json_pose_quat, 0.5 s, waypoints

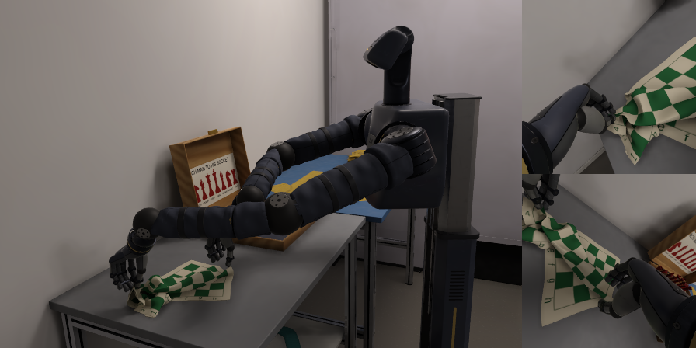R 548 112 66, 2 -2 -100, 82 -58 2, 37, tips 15 21 124, 21 73 125, 4 72 125, -13 72 122, -28 76 109. L 750 243 62, 1 -1 -100, -82 58 -2, 0, tips 16 -45 123, 21 -57 126, 4 -54 124, -12 -51 122, -28 -52 109. Base. Camera 328 1277 608, 8 -97 -24, -100 -7 -4
{"right": {"position": [0.548, 0.112, 0.066], "rotation": [0.010, 0.888, 0.460, 0.003], "gripper": 0.037, "thumb": [0.015, 0.021, 0.124], "index": [0.021, 0.073, 0.125], "middle": [0.004, 0.072, 0.125], "ring": [-0.013, 0.072, 0.122], "little": [-0.028, 0.076, 0.109]}, "left": {"position": [0.750, 0.243, 0.062], "rotation": [0.002, -0.459, 0.888, -0.008], "gripper": 0.000, "thumb": [0.016, -0.045, 0.123], "index": [0.021, -0.057, 0.126], "middle": [0.004, -0.054, 0.124], "ring": [-0.012, -0.051, 0.122], "little": [-0.028, -0.052, 0.109]}, "base": [0.000, 0.000, 0.000]}

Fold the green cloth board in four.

{"right": {"position": [0.551, 0.169, 0.032], "rotation": [0.008, 0.802, 0.597, 0.008], "gripper": 0.030, "thumb": [0.015, 0.026, 0.123], "index": [0.021, 0.069, 0.125], "middle": [0.004, 0.069, 0.125], "little": [-0.028, 0.073, 0.109]}, "left": {"thumb": [0.017, -0.060, 0.115], "index": [0.020, -0.043, 0.121], "middle": [0.004, -0.051, 0.123]}}
